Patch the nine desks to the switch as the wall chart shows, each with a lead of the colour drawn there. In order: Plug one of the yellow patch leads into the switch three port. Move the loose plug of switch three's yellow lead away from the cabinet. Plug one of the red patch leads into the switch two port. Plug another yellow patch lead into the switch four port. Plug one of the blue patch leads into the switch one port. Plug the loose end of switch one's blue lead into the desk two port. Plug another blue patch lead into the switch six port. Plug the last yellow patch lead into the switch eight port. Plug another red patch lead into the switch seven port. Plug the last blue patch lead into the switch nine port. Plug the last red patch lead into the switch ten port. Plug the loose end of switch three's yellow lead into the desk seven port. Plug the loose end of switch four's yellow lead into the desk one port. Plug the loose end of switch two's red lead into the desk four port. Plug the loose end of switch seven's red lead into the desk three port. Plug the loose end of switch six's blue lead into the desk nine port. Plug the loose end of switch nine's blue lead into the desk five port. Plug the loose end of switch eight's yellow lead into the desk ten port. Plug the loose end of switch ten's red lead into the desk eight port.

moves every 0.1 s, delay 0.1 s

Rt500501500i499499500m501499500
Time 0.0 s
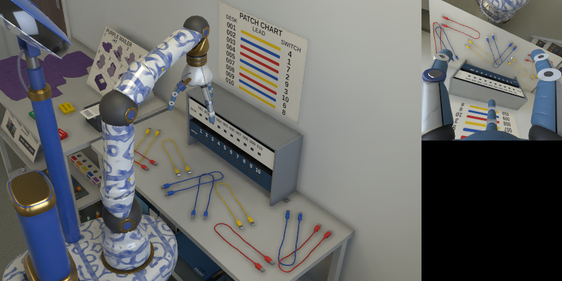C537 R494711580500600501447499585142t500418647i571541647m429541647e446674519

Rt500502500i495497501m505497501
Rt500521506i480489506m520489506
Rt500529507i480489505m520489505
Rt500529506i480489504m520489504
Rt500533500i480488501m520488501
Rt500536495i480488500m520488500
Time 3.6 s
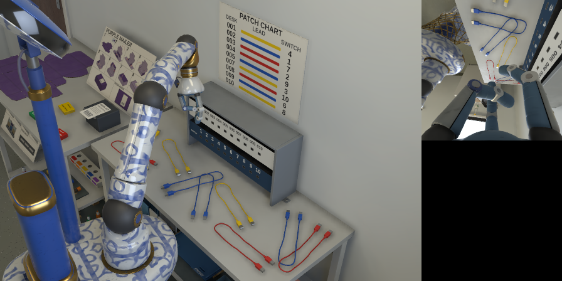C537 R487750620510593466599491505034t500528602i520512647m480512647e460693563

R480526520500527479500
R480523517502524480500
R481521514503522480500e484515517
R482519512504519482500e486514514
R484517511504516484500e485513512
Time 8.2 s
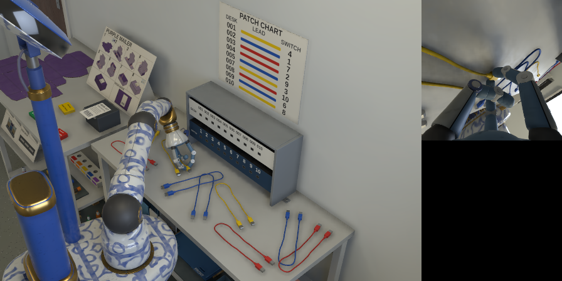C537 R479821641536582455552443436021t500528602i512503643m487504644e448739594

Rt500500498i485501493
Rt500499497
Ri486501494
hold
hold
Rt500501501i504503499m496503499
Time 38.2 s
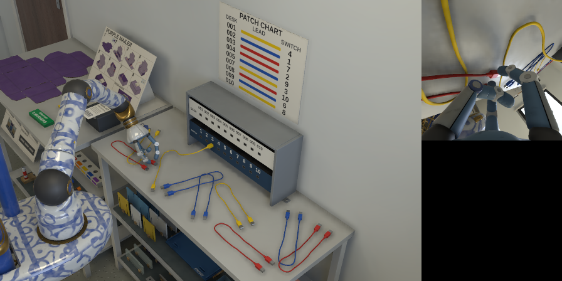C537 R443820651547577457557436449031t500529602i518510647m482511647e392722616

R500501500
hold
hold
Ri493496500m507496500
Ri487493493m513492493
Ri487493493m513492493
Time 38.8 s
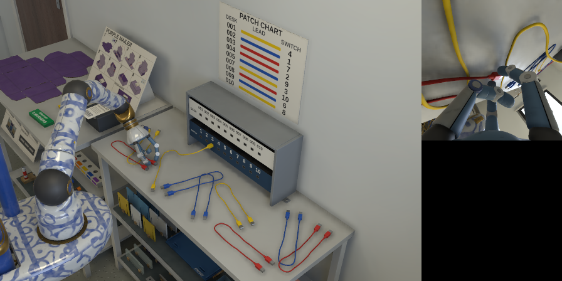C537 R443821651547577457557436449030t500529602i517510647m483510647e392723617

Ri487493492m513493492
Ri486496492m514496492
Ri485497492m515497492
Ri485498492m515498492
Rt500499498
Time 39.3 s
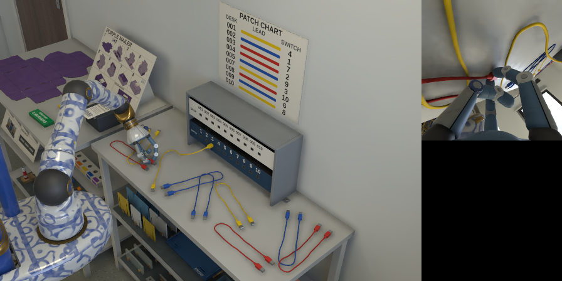C537 R443821651547577457557436449020t500529602i512504644m488503644e392723617

hold
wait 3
R500489500
R499478501500499500500
R497467503500494499500
R494459506499489499500
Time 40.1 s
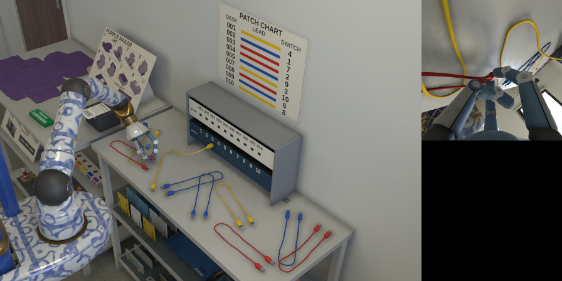C537 R442815651548577458558436449020t500528600i512504643m488503643e391720615

R490452509499483499500
R487449513499478499500e488465476
R486448514499476499500
R486449515499475498500
R485449515499475498500
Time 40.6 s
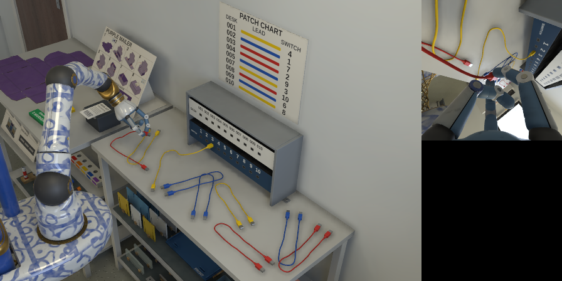C537 R437788658562576478571434474020t500528600i512504643m488503643e385702604

R484449515499477498500
R483450516500478497500
R481451516500480497500
R480451516500481497500
R480452516500482496500
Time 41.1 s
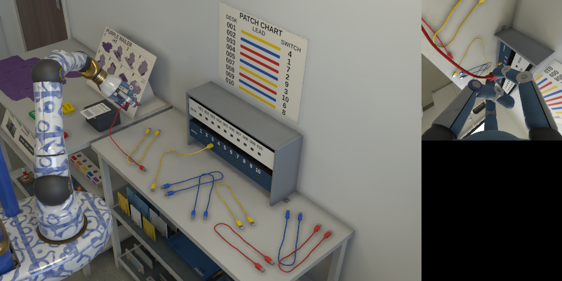C537 R427761667569572505572431506020t500528600i512504643m488503643e381689588

R480452517501482496500
R480451516501483496500
R483450514501484496500
R486449511501487496500
R490446508502490497500
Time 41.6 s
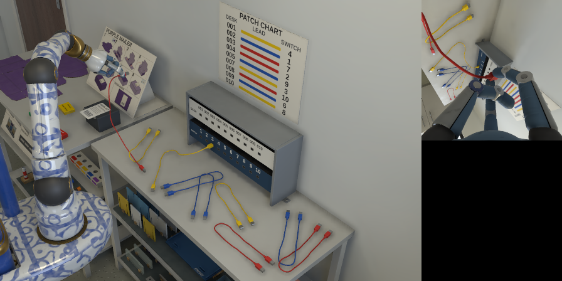C537 R417734676568567528562426526020t500528600i512504643m488503643e380683578

R493446506502492497500
R496451504502494497500
R498458503501496497500
R499466502501498497500
R499476501501498498500
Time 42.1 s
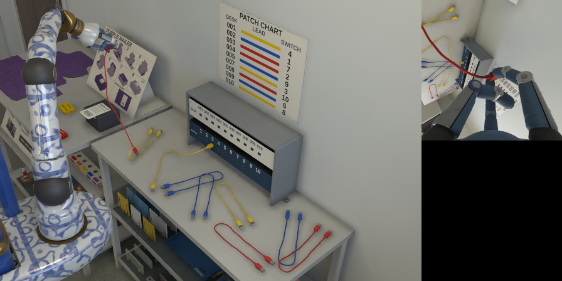C537 R414708679568563538555422531020t500528600i512504643m488503643e380681575

R499487501
hold
hold
hold
hold
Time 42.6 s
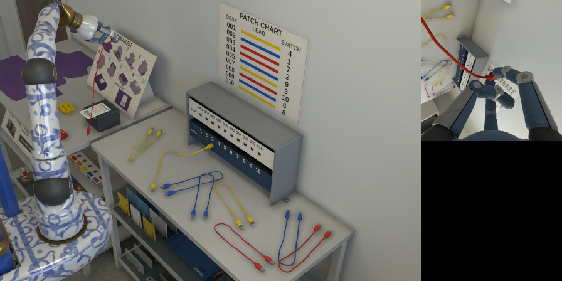C537 R413703680568562540553421531020t500528600i512504643m488503643e380681575

hold
hold
hold
hold
hold
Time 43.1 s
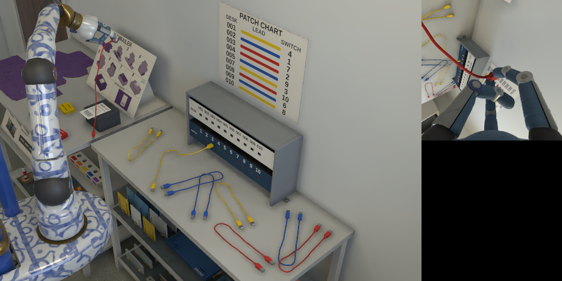C537 R413703680568562540553421531020t500528600i512504643m488503643e380681575

hold
hold
hold
hold
hold
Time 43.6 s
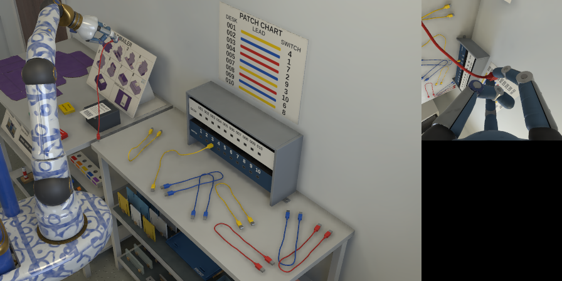C537 R413703680568562540553421531020t500528600i512504643m488503643e380681575

hold
hold
hold
hold
hold
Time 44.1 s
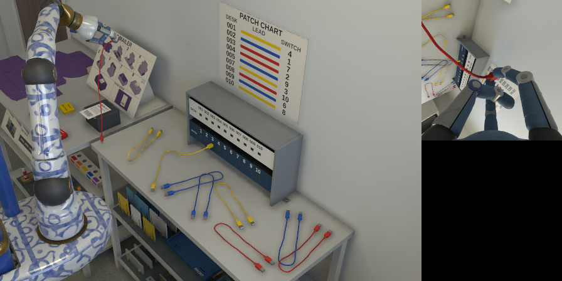C537 R413703680568562540553421531020t500528600i512504643m488503643e380681575

hold
hold
hold
hold
hold
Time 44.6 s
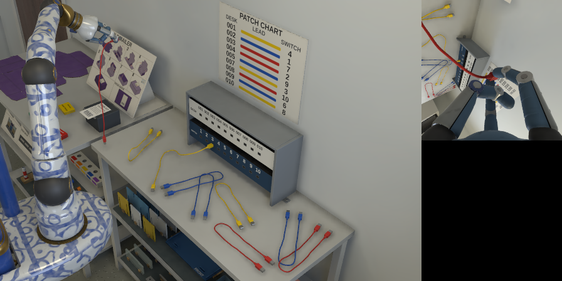C537 R413703680568562540553421531020t500528600i512504643m488503643e380681575

hold
hold
hold
hold
hold
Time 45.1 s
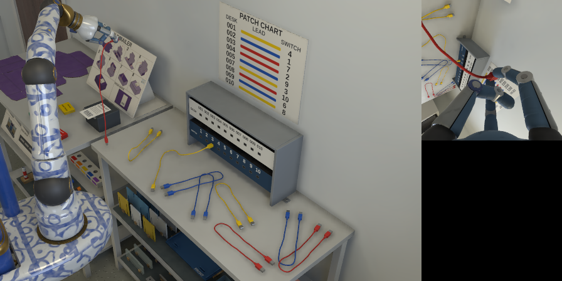C537 R413703680568562540553421531020t500528600i512504643m488503643e380681575

hold
hold
hold
hold
hold
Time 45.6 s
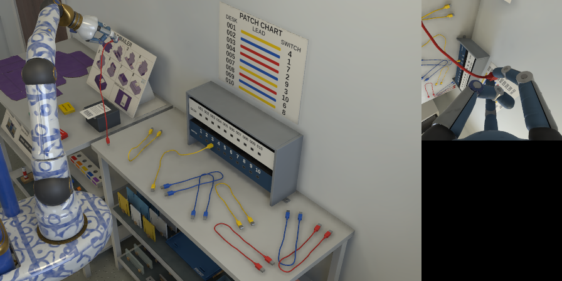C537 R413703680568562540553421531020t500528600i512504643m488503643e380681575

hold
hold
hold
hold
hold
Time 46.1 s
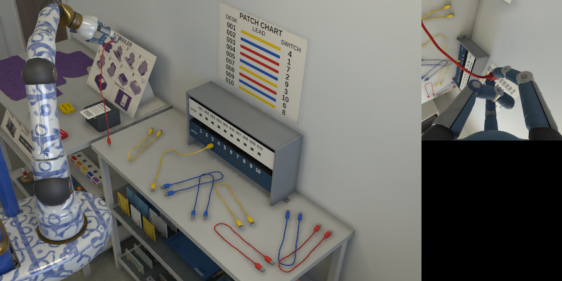C537 R413703680568562540553421531020t500528600i512504643m488503643e380681575

hold
hold
hold
hold
hold
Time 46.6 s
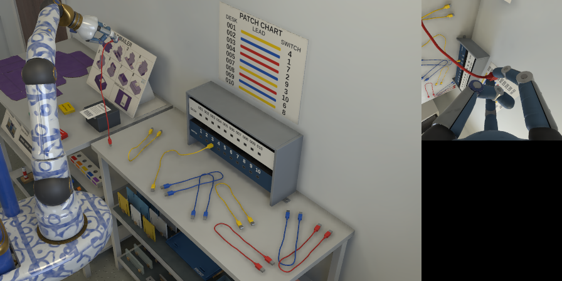C537 R413703680568562540553421531020t500528600i512504643m488503643e380681575

hold
hold
hold
hold
hold
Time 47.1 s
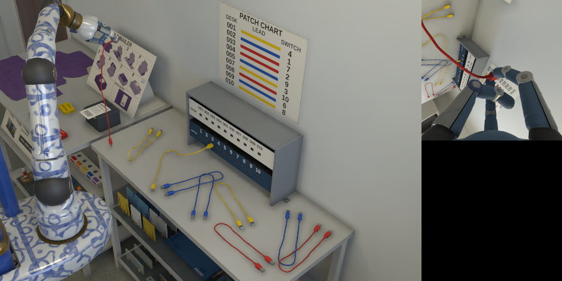C537 R413703680568562540553421531020t500528600i512504643m488503643e380681575

hold
hold
hold
hold
R504507493500500501500
R508515486499500502500
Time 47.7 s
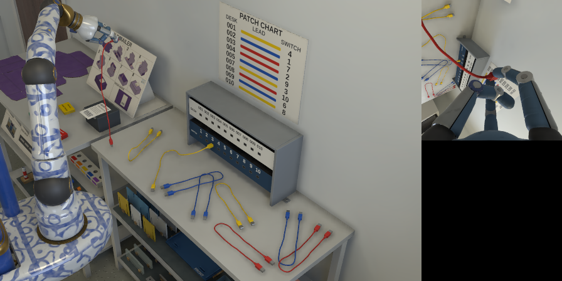C537 R413704680568562540553421531020t500528600i512504643m488503643e380681575

R511521478499500503500
R512527473498499503500
R514533468498499503500
R515536465498499503500
R516537464498499503500
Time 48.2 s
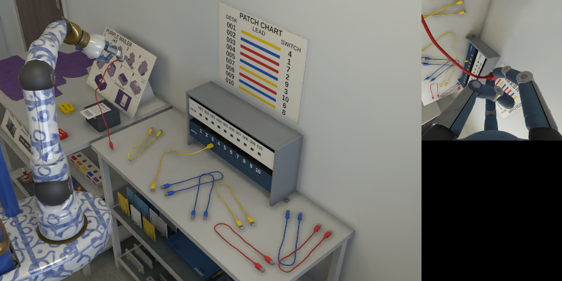C537 R420718666565565539556424534020t500528601i512504643m488503643e383676561

R517537464498498503500
R518538464498498504500
R519538465498498504500
R521538467498498503500
R523538468498497502500
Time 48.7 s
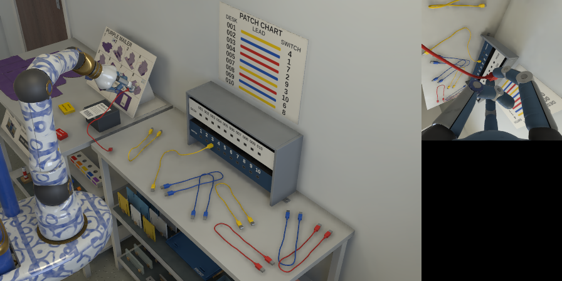C537 R430739647560570540559428538020t500528600i512504643m488503643e385674545

R524539471498497502500
R526539474498497502500
R530540480498497502500
R533540486498497501500
R536540493499497501500
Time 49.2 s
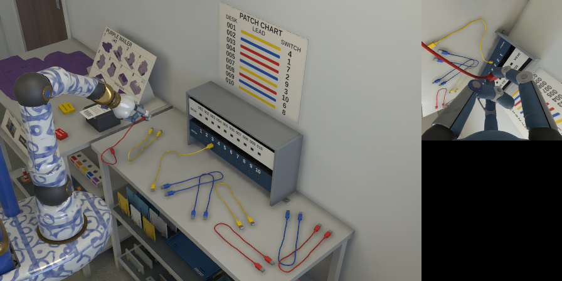C537 R444761634555573541559432543020t500528601i512504643m488503643e387673540

R537539499500497501500
R534534503500497500500
R530528506
R530525509500498500500
R535528513500498500500
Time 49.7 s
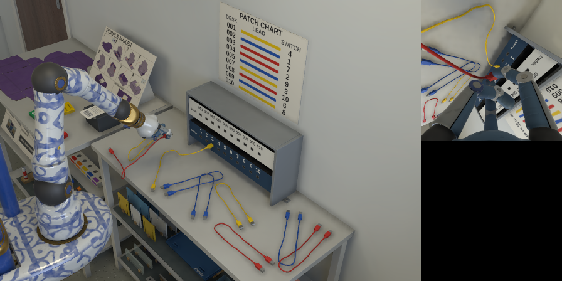C537 R462779634552574542557433547020t500528600i512504643m488503643e392676559

R539530519499498500500
R541528525
R537525527500499499500
R534522527
R529518524
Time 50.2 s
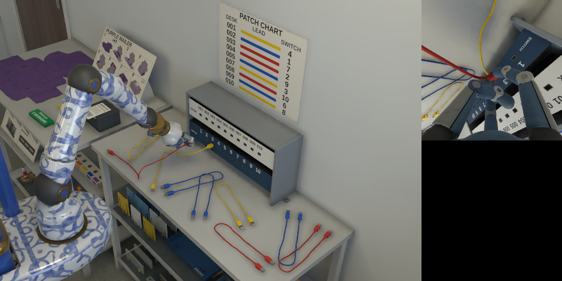C537 R481796644550576541557435550020t500528601i512504643m488503643e412686576

R523513520
R516508515
R508502509
R502499504
hold
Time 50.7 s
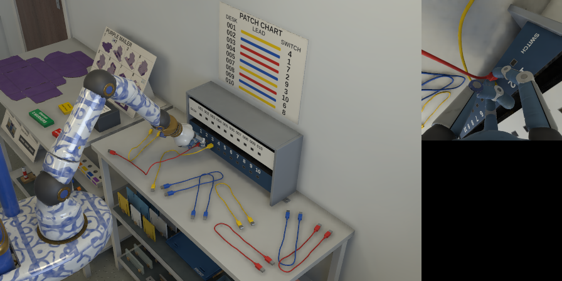C537 R490801651551575542557434550020t500528600i512504643m488503643e420695584

hold
hold
hold
hold
R500499500
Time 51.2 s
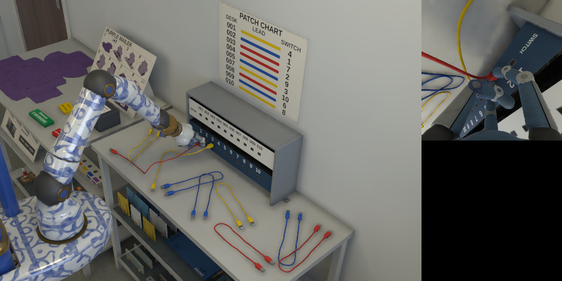C537 R490801652551575542556434550020t500528601i512504643m488503643e420695584

hold
R500499500
hold
hold
R502501501500500499500e501501501
R503502501501500498500t500500501e505502499
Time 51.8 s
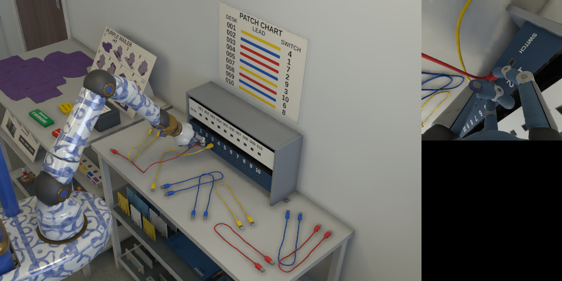C537 R490801652551575542556434550020t500528600i512504643m488503643e420695584

R503501502
R503500502t500501502
R503499504
R504500504
R505500504
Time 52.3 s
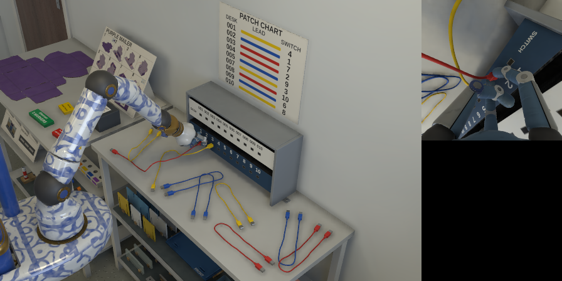C537 R492801653552574543555433549020t500529603i512504643m488503643e421696584

R506500504
R504499503
hold
hold
hold
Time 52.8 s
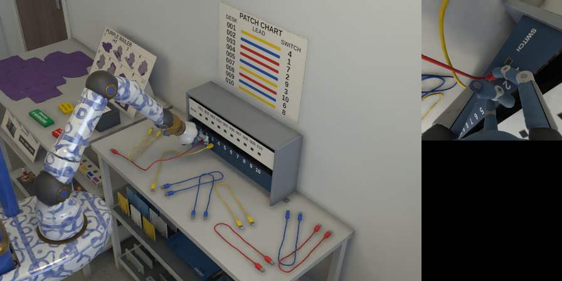C537 R493801655552574543555433549020t500529603i512502643m488502643e421697586

hold
Ri483495491m517495491
Ri482496490m518496490
hold
Rt500499498
Ri483498491
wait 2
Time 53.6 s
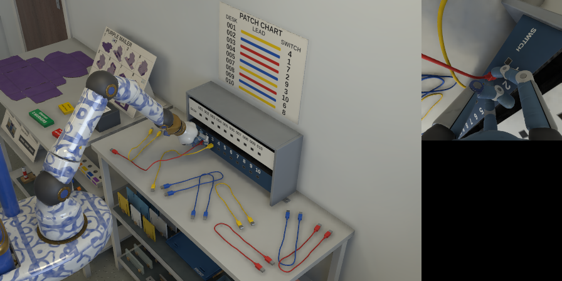C537 R494801655552574543555433549019t500528601i512501642m488501642e421697586

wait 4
R500501500
hold
hold
hold
R503502502502500498500
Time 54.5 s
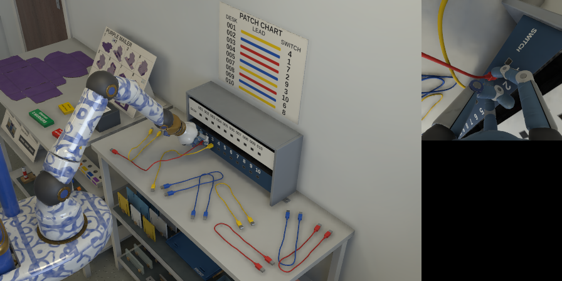C537 R494802655552574543555433549019t500528601i512501642m488501642e421697586

R506502504503500496500
R509501505504500495500
R509500507505499494500
R510500508504499496500
R511500508502500498500
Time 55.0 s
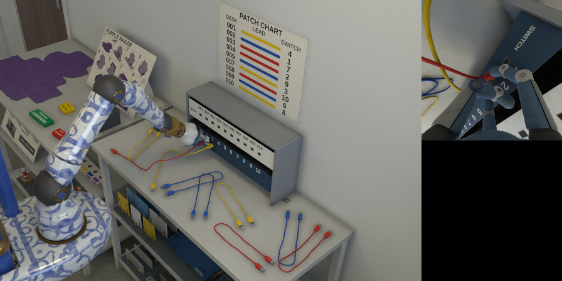C537 R495802656557568547550426545020t500528601i512497640m488496640e428699582

R508500507
R506501505
R502502502
R499503499
R497503497
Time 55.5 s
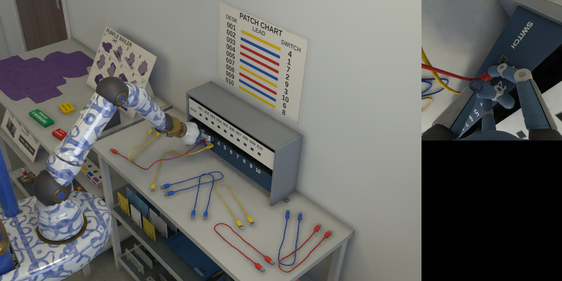C537 R497801657558566548549425544021t500528601i512495639m488494639e430700581

R496503496
R497503497
hold
hold
hold
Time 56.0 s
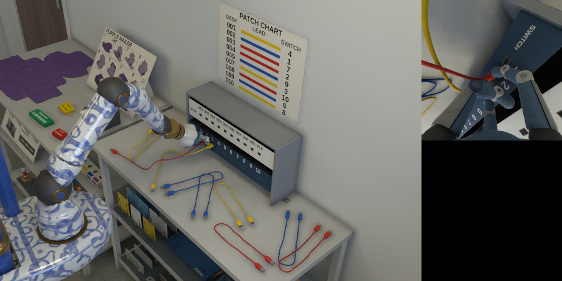C537 R495802656558566548549425544019t500528601i512501642m488500642e430699580

Rt500501502i501503498m500502498
Ri508505499m492505499
Rt500500499
Ri508504498m492504498
Ri508504500m491503498
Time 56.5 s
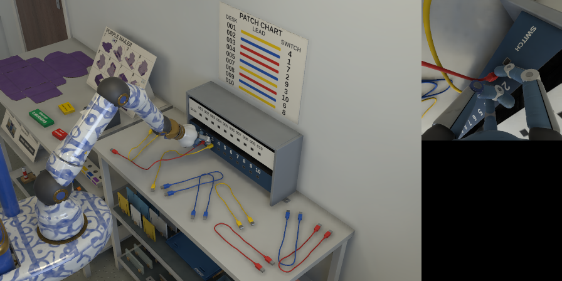C537 R495802656558566548549425544028t500528601i519505641m483504641e430699580

Ri504502500m491503498
Ri502501501m488504500
Rt500500501m489503503
Rt500500502m493500505
Rm500497503
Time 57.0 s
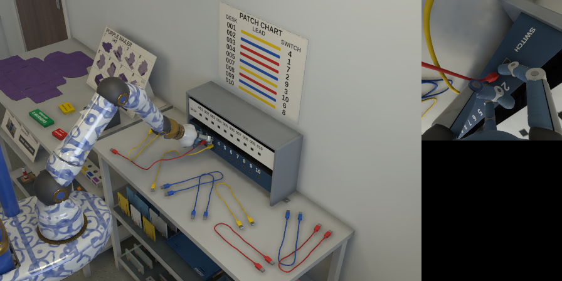C537 R495802656558566548549425544037t500528601i524507641m475508638e430699580

Rm504494502
Rm506493502
R500500500m506493501
R496495496m502496502
R490487492m497500501e496488486
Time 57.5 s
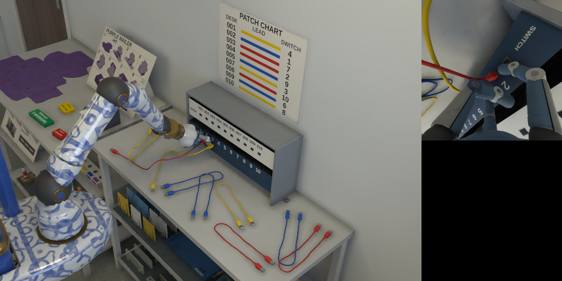C537 R495802656558566548549425544031t500528602i524507641m482502642e430699580

R480481495500497501500i498500502m496505502e490484485
R471481503499494502500i496501503m499507502
R465490517498490503500i494501503m501507503
R463500530497486504500i496502503
R464508538496484504500i498502503m502502502
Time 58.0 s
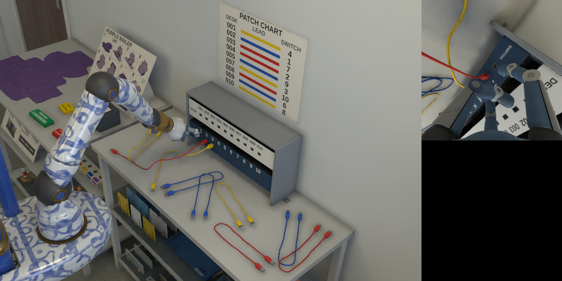C537 R481795658550568553546427551032t500528602i520509644m480509645e424692575

R464511539496485504500m501501501
R463512540497487503500
R464512539497489502500e481511531
R465513539497491502500m501500500e475513534
R464514540498492502500e474516534
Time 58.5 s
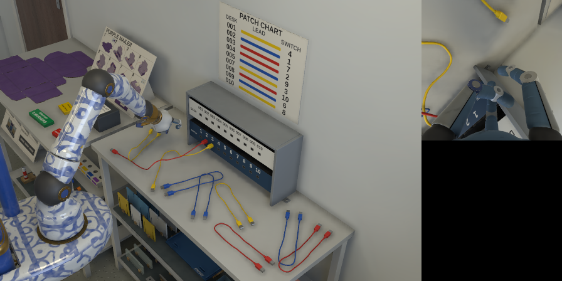C537 R460801680532575558535433566031t500528602i519510647m481510646e418696588

R468516535499494501500
R472517530499495501500
R482518519499496501500
R492519509
R498513503
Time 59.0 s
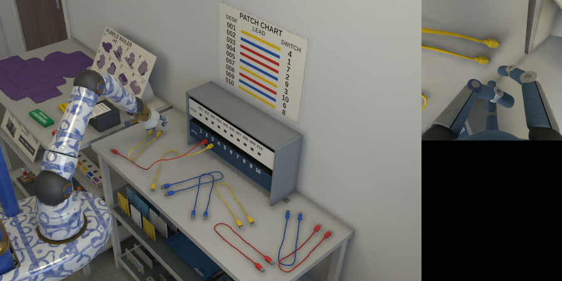C537 R446811695525577559530436571031t500528602i519510647m482510646e407705602

hold
hold
hold
hold
hold
R499504496
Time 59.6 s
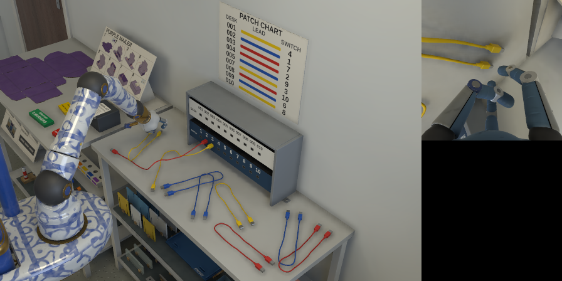C537 R446813695525577559530436571031t500528602i519510647m482510646e409708603

R497508493500499500500
R496513495
R498517498
R499516499
R500509500
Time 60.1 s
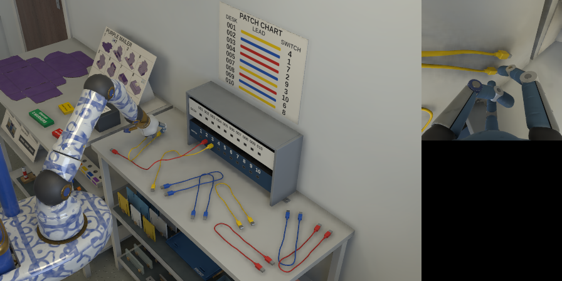C537 R445818693524577559529436571031t500528602i519510647m482510646e415710602

R500504500
R500501500
hold
hold
R497499499500502500500
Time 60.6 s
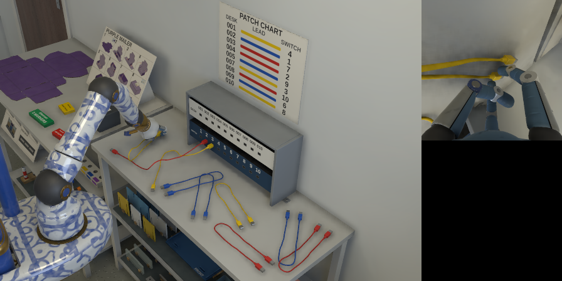C537 R445821693524577559529436571031t500528602i519510647m482510646e418712603

R495498498500504500500
R496498498500504500500
hold
hold
hold
